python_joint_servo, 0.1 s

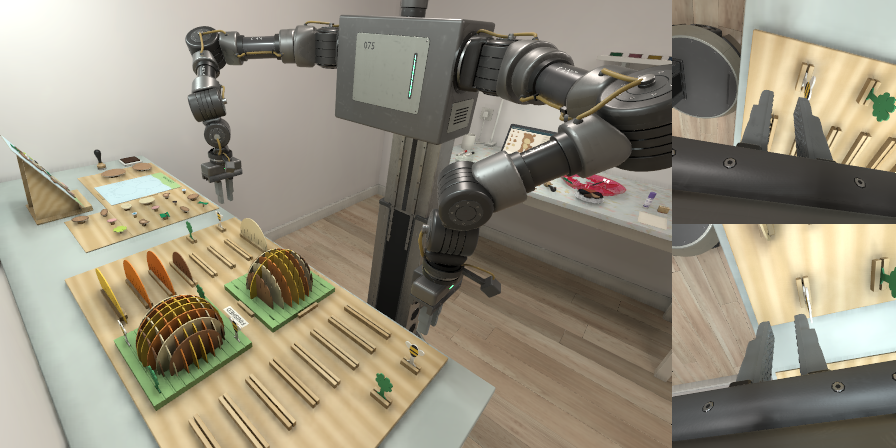R joints 88 51 -122 113 -59 -14 58, 420 -362 119, 0 0 -100, 100 0 0, 22. L joints 90 52 -125 112 -57 -13 57, 420 369 118, 0 0 -100, 100 0 0, 22. Torso joints 915. Base. Camera 913 555 613, -65 -58 -50, -69 73 5
right.servo_j([1.537, 0.897, -2.126, 1.967, -1.030, -0.236, 1.011])
right.gripper.move(0.022)
left.servo_j([1.565, 0.900, -2.174, 1.958, -0.999, -0.220, 0.990])
left.gripper.move(0.022)
torso.move(0.915)
base.move(0.000, 0.000, 0.000)

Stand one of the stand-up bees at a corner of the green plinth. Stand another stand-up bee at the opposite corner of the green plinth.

right.servo_j([1.535, 0.893, -2.126, 1.957, -1.028, -0.233, 1.004])
left.servo_j([1.562, 0.895, -2.173, 1.948, -0.996, -0.217, 0.986])
